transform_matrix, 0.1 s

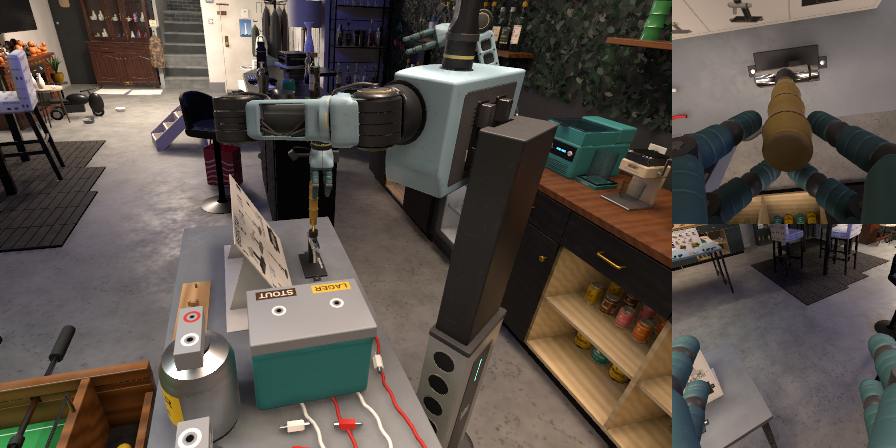R 433 -399 638, 83 44 -35, 45 -89 -7, 112, tips 19 -66 131, 19 66 131, -19 66 131, -19 -66 131. L 375 63 267, 0 0 -100, 77 -64 0, 30, tips 19 23 130, 19 -23 131, -19 -10 127, -19 10 127. Base. Camera -352 790 735, 59 -65 -49, -72 -69 4
right matrix: 0.346 0.447 0.825 0.433 0.100 -0.892 0.441 -0.399 0.933 -0.070 -0.353 0.638; gripper: 0.112; thumb: 0.019 -0.066 0.131; index: 0.019 0.066 0.131; middle: -0.019 0.066 0.131; ring: -0.019 -0.066 0.131
left matrix: 0.640 0.768 -0.004 0.375 0.768 -0.640 -0.003 0.063 -0.005 -0.001 -1.000 0.267; gripper: 0.030; thumb: 0.019 0.023 0.130; index: 0.019 -0.023 0.131; middle: -0.019 -0.010 0.127; ring: -0.019 0.010 0.127
base: 0.000 0.000 0.000

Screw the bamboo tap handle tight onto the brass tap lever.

right matrix: 0.345 0.446 0.826 0.433 0.101 -0.892 0.440 -0.399 0.933 -0.069 -0.352 0.638
left matrix: 0.075 0.997 -0.003 0.386 0.997 -0.075 -0.004 0.058 -0.004 -0.002 -1.000 0.267; middle: -0.019 -0.017 0.129; ring: -0.019 0.017 0.129
